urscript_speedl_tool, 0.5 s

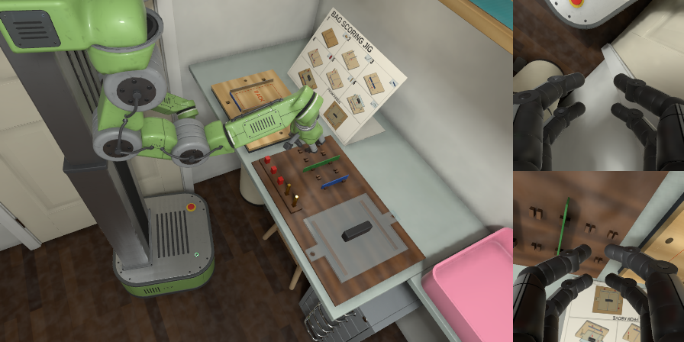R 232 838 719, 24 93 29, -74 -2 67, 13, tips 19 -14 147, 18 14 147, -18 15 146, -18 -15 146. L -199 1217 990, -4 99 13, -93 -9 36, 29, tips 18 23 147, 18 -22 147, -18 -22 147, -18 23 147. Base. Camera 1817, 7 81 58, 100 -8 0

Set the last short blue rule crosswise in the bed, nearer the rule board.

speedl(in_tool([0.002, -0.145, 0.003, 0.15, 0.48, 0.51]), a=5) # right
rq_move(229) # right
set_thumb([0.000, 0.000, 0.000]) # right
set_index([0.000, 0.000, 0.000]) # right
set_middle([0.000, 0.000, 0.000]) # right
set_ring([0.000, 0.000, 0.000]) # right
speedl(in_tool([0.000, 0.000, 0.000, 0.00, 0.00, 0.00]), a=5) # left
rq_move(196) # left
set_thumb([0.000, 0.000, 0.000]) # left
set_index([0.000, 0.000, 0.000]) # left
set_middle([0.000, 0.000, 0.000]) # left
set_ring([0.000, 0.000, 0.000]) # left
set_base([0.000, 0.000, 0.000])
